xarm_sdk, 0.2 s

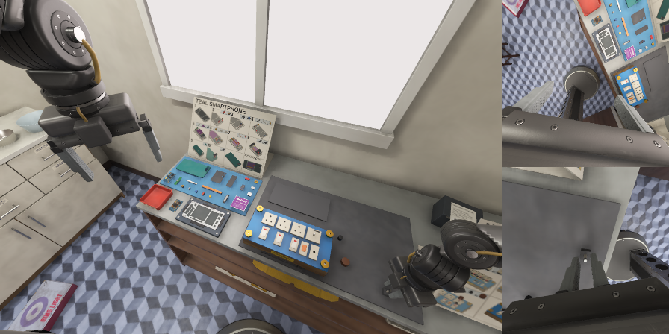R 302 -408 848, 0 0 -100, -100 -5 0, 20. L 381 259 1267, 0 0 -100, 48 -88 0, 110. Base. Camera 131 4 1536, 69 4 -72, 6 -100 0
right.set_servo_cartesian([301.8, -407.8, 848.4, 179.9, 0.2, -87.1])
right.set_gripper_position(154)
left.set_servo_cartesian([380.6, 258.7, 1266.6, -180.0, 0.2, 28.5])
left.set_gripper_position(850)
base.move(0.0, 0.0, 0.0)

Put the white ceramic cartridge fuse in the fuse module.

right.set_servo_cartesian([301.9, -407.9, 843.3, 180.0, 0.1, -87.1])
left.set_servo_cartesian([380.1, 259.0, 1266.8, -180.0, 0.1, 28.5])
